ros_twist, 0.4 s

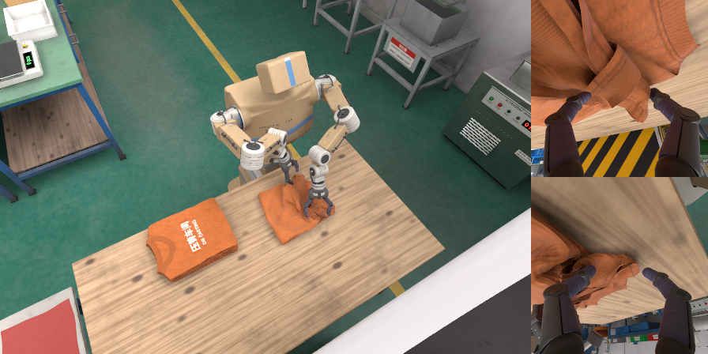R 282 -20 839, 26 32 -91, -67 74 8, 70, tips 0 -43 147, 0 43 147. L 514 -25 833, 46 -15 -88, 41 91 6, 85, tips 0 51 146, 0 -51 147. Base. Camera 1004 -573 2178, -49 26 -83, 46 89 1

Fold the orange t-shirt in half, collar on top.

right_twist: {linear: {x: 0.000, y: 0.020, z: -0.004}, angular: {x: 0.00, y: 0.00, z: 0.00}}
right_gripper: {position: 0.070}
right_thumb: {thumb_x: 0.000, thumb_y: 0.000, thumb_z: -0.003}
right_index: {index_x: 0.000, index_y: 0.000, index_z: 0.000}
left_twist: {linear: {x: -0.001, y: 0.033, z: 0.001}, angular: {x: 0.00, y: 0.00, z: 0.01}}
left_gripper: {position: 0.084}
left_thumb: {thumb_x: 0.000, thumb_y: 0.000, thumb_z: 0.000}
left_index: {index_x: 0.000, index_y: 0.000, index_z: 0.000}
cmd_vel: {linear: {x: 0.000, y: 0.000}, angular: {z: 0.000}}
